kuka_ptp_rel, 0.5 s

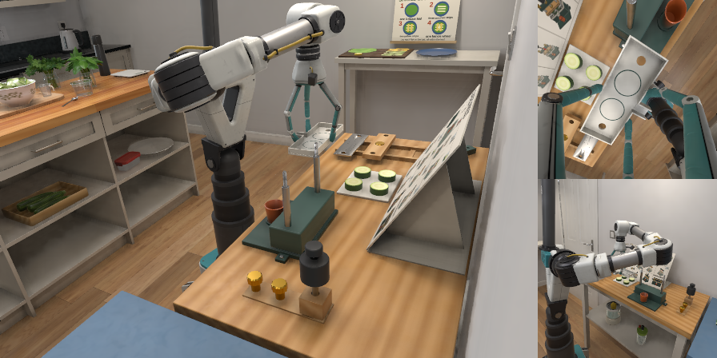R joints 111 32 -83 109 -73 100 66, 414 -29 152, 0 0 -100, -97 -24 0, 82, tips 0 -58 199, 35 23 199, -35 23 199. Torso joints 272. Base. Camera 1045 -836 539, -63 63 -44, 73 68 -8

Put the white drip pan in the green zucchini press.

PTP_REL {A1 9.84, A2 11.47, A3 -6.27, A4 -6.12, A5 4.11, A6 3.82, A7 -17.07}
GRIP(67.0)
SET_thumb({thumb_x 0.0, thumb_y 1.8, thumb_z -0.1})
SET_index({index_x -0.2, index_y -1.6, index_z -0.1})
SET_middle({middle_x 1.2, middle_y -1.9, middle_z -1.2})
SET_torso({t1 -2.0})
